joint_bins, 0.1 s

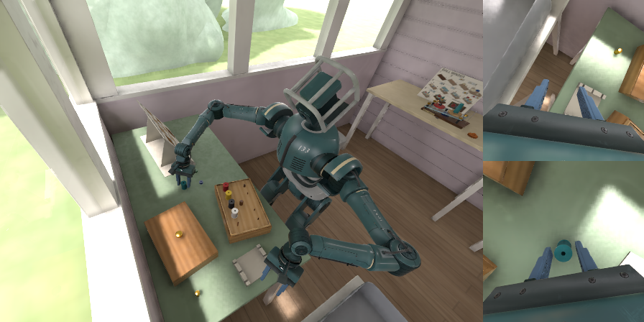R joints 87 48 -103 82 -87 63 -14, 551 -269 31, 14 15 -98, 73 -68 0, 45. L joints 88 75 -84 115 -107 81 58, 468 370 159, 37 11 -92, 30 -95 1, 56. Torso joints 374. Base. Camera 723 483 949, -41 -58 -70, -86 51 8

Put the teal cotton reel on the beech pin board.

128 128 128 128 128 128 128 11 128 128 128 128 128 128 128 129 128 128 128 128
